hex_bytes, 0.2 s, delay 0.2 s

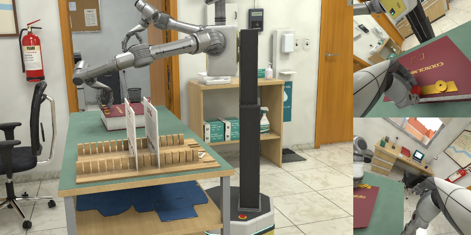R -254 103 2253, 0 100 0, -98 0 20, 104, tips 9 -10 133, 25 112 135, 7 113 135, -11 113 131. L -393 385 1977, 0 100 0, -77 0 -64, 20, tips 15 -28 134, 26 -66 135, 7 -62 135, -12 -47 60. Base. Camera 1333, -1 23 97, 100 3 0

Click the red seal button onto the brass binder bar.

8008008008008008000008008008008008008008008008008008008008067F87FD800800800F5B800800800800800800800800800800800800800800800
